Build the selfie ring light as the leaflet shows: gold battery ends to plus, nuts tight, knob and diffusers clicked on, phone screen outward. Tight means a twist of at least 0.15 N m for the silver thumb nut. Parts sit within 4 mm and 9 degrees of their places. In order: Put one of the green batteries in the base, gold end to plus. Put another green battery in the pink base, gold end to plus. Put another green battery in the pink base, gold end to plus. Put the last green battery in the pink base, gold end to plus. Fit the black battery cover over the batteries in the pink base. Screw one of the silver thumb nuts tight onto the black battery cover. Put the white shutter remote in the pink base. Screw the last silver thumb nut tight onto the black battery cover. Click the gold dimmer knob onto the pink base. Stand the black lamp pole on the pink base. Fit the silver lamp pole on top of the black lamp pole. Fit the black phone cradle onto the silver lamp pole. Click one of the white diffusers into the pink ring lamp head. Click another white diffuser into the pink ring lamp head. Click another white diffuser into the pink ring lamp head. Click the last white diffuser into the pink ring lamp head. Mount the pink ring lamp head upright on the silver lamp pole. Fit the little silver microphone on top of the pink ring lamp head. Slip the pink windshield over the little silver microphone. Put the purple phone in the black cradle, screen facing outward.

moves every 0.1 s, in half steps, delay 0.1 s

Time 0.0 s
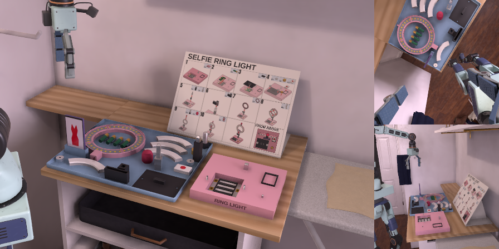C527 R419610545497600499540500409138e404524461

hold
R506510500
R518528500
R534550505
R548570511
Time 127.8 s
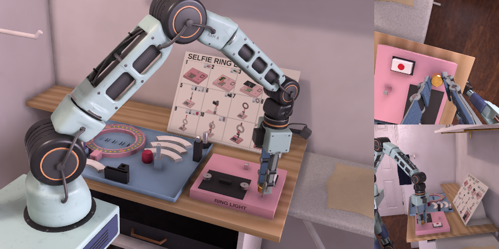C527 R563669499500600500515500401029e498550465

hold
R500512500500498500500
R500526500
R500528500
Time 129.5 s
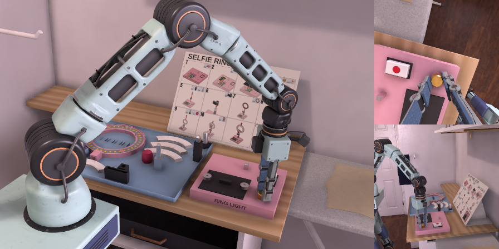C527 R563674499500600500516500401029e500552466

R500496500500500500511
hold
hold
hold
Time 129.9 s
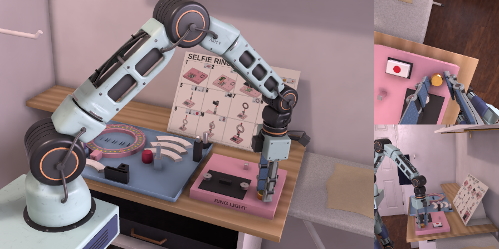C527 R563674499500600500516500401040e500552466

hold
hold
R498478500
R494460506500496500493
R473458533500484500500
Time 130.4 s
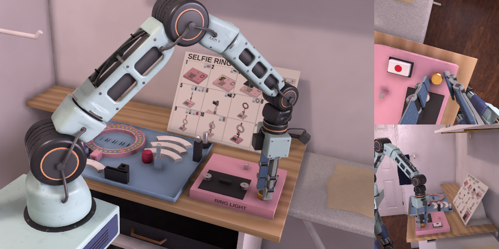C527 R563669499500600501517500401037e498550465

R451468561500472500500
R436474581500464500500
R432478584500460500500
R430482586500460500500
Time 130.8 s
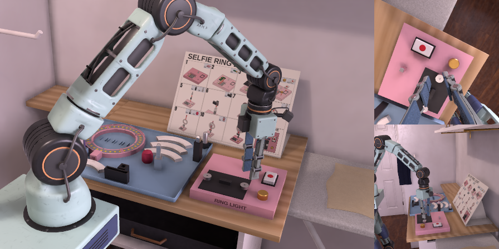C527 R550663515500600501541501409033e491546469

R430482586500460500500
R432480584500460500500e482500522
R430480586500458502500
R430482584500460502500
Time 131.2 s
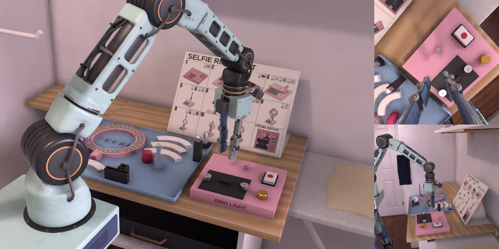C527 R535659534500600500567500425033e486545474

R432482586500460500500
R436482579500462500500
R442484573500466500500
R461498551500478500500
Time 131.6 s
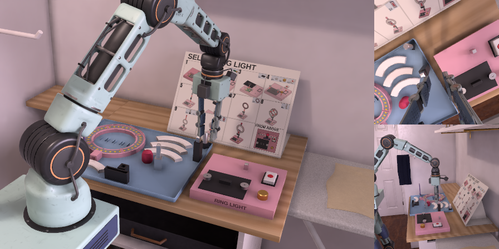C527 R521655551500600500585500447033e483547481

R477512527502486500500
R492512510
R498504502
hold
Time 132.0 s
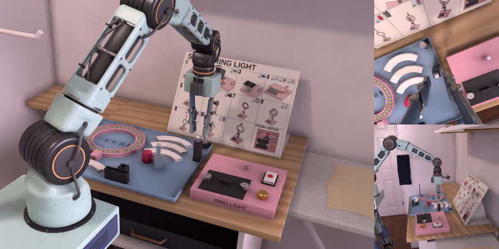C527 R518657555500600500588500452033e482548483

hold
R500516500
R500532500
R500546500
R500546500
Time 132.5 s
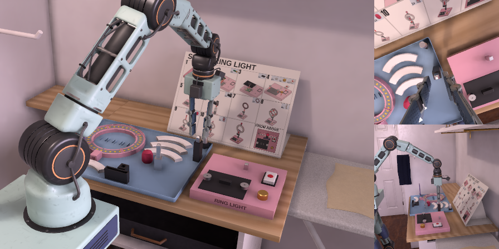C527 R518661555500600500588500452033e484551485

R500536500
R500524500
R500512500
hold
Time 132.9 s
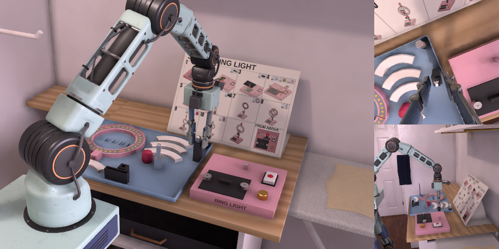C527 R518669555500600500588500452033e485553487

hold
R500500500500500500467
hold
hold
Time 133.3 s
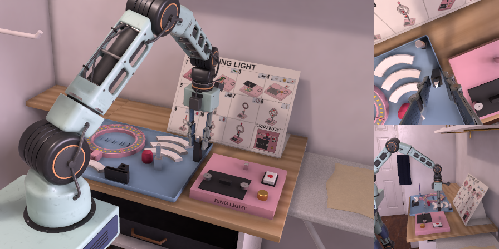C527 R518669555500600501588500452027e485553487

hold
hold
hold
hold
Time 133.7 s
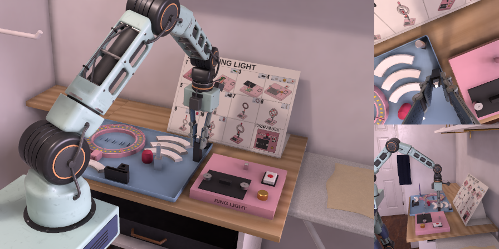C527 R518669555500600501588500452021e485553487

hold
R500488500
R500476500
R500466500
R506462496
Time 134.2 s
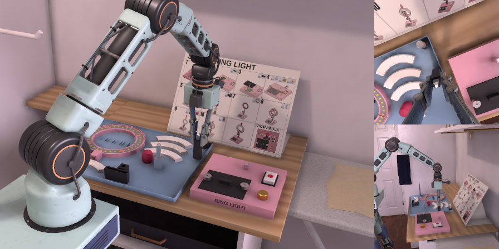C527 R518664555500600501588500452021e484551485

R530466483498498502500
R557472469498494502500
R579476458500492500500
R587478454502490500500
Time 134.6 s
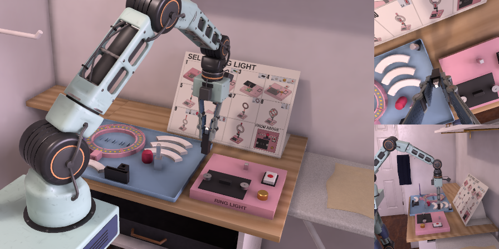C527 R529658549500600500590500456021e487550481

R589478452500490500500
R591478452500492498500e539512473
R583480456500492498500
R571484462500492500500
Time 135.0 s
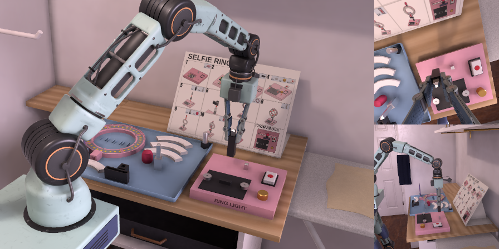C527 R548653539500600501592501462021e495552475

R549498475
R528512487500498498500
R512510494
hold
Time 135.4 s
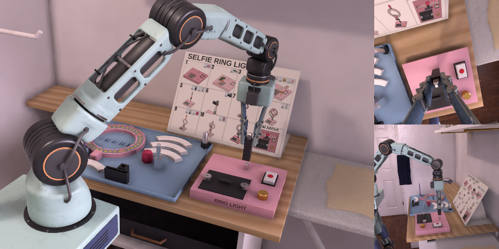C527 R555654535500600501593500464021e498555474

R500500500
hold
R500502500
R500512500
R500524500
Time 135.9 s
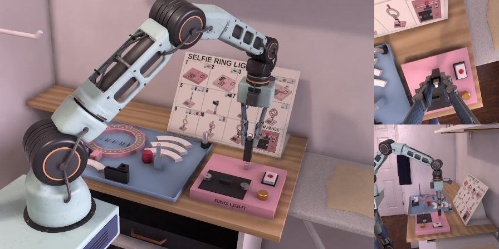C527 R555655535500600501593500464021e498555474

R500526502
R500520500
R500516500500500500500
R500516500
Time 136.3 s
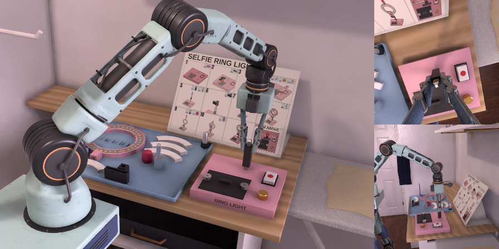C527 R555660535500600501593500464021e500557475

R500516500
R500514500
R500508500
hold
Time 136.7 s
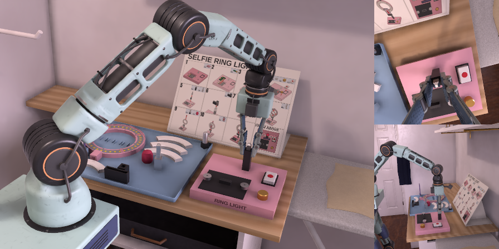C527 R555663535500600501593500464021e500558475

hold
R500502500500500500512
hold
hold
hold
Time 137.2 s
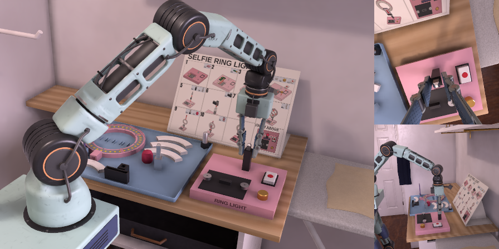C527 R555663535500600501593500464033e500558475

hold
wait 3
R500480500
R500460500
R500442500
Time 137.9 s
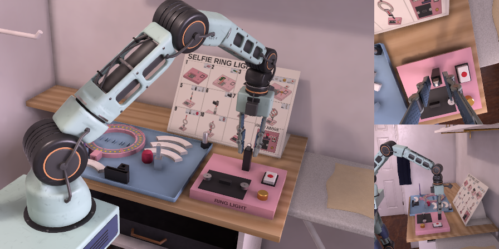C527 R555659535500600501593500464033e499556474

R494440500
R462456503500496500500
R426480506500492500500
R402498508498492500500
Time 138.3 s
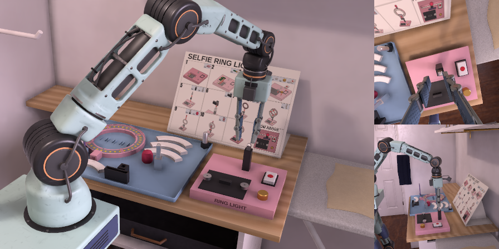C527 R547650535500600501594500467033e493549472

R396506506498492502500
R392510508500490502500
R394510508500490500500
R392510508498488500500
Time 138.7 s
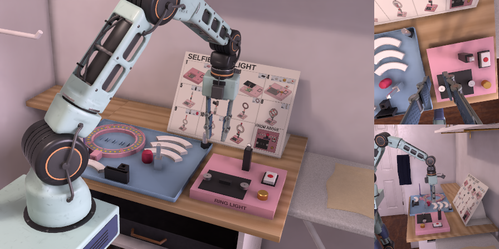C527 R524651537501600501596500473033e482541471

R392510508498490502500e462478493
R396508506500490502500e466480493
R394508506500490502500e464482495
R400508508500490502500
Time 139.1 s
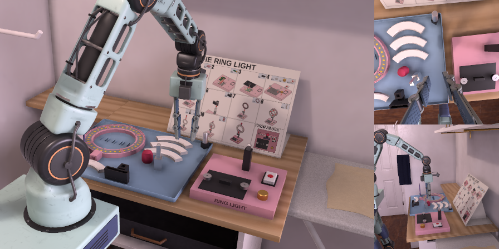C527 R501653539500600500598500481033e473536469

R416510506500492502500
R442516505500494502500
R468520501
R488514502
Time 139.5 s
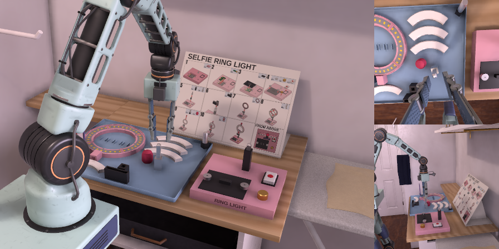C527 R488657540500600500599500485033e469535470

hold
hold
hold
R500520500
R500538500
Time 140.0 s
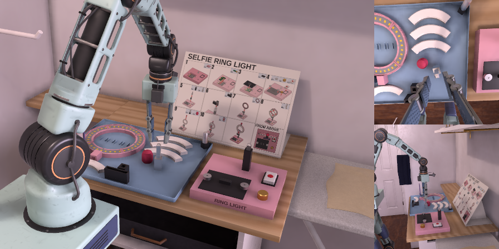C527 R487657540500600500599500485033e470536471

R500548500
R500550500
R500554500
R500552500
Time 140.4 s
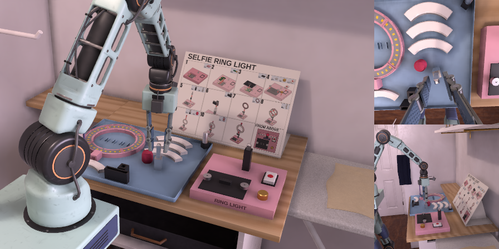C527 R487668540499600500599501485033e473540477

R500540500
R500528500
R500514500
hold
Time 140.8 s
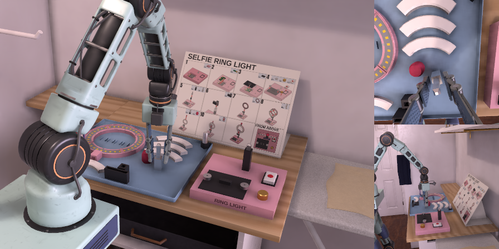C527 R487676539499600500599501485033e475542480

hold
R500498500500500500467
hold
hold
